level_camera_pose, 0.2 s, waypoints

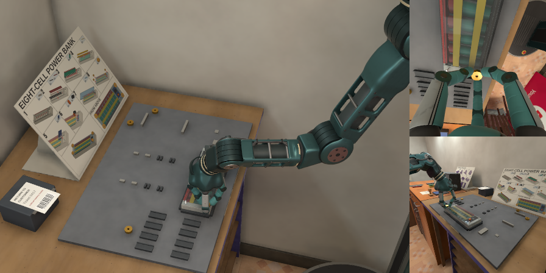R 4 1210 1019, 1 100 -1, 83 -1 -56, 18, tips 0 -19 153, 14 8 153, -15 9 153. Base. Camera 1267, 0 68 73, 100 0 0
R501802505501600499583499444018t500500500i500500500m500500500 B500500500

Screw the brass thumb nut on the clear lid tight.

R501802505501600500544499410002t500512495i491495494m510494494
